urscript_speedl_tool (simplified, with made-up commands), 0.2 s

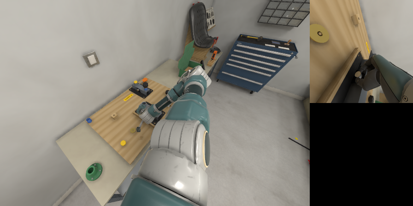R -72 669 476, 33 82 46, -81 0 58, 8, tips 16 30 124, 17 62 126, 7 45 62, -10 43 56, -22 42 51. Base. Head -68 49. Camera 749, 0 75 66, 100 0 0

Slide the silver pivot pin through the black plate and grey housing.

speedl(in_tool([0.001, 0.000, -0.003, 0.00, 0.00, 0.00]), a=5)
rq_move(231)
set_thumb([-0.001, -0.056, 0.016])
set_index([-0.008, 0.061, 0.019])
set_middle([0.000, 0.000, 0.000])
set_ring([0.000, 0.000, 0.000])
set_little([0.000, 0.000, 0.000])
set_base([0.000, -0.001, 0.00])
set_head([0.00, 0.00])
